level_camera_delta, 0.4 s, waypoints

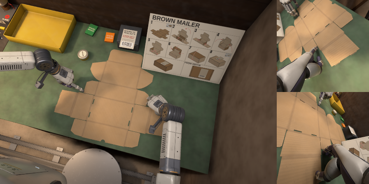R 99 970 241, 19 98 -1, -66 13 74, 68, tips 15 13 124, 21 96 125, 4 96 125, -12 97 122, -28 97 106. L -379 966 382, -41 91 8, -89 -42 18, 0, tips 27 -84 88, 28 -148 90, 5 -40 64, -10 -38 59, -21 -38 54. Base. Camera 1871, 1 94 33, 100 -1 0

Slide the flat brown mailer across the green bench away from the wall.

R500503500499500499502t500500500i501505499m500500500r500500500l500500500 L501501502t500500500i498506507m500500500r500500500l500500500 B500500500
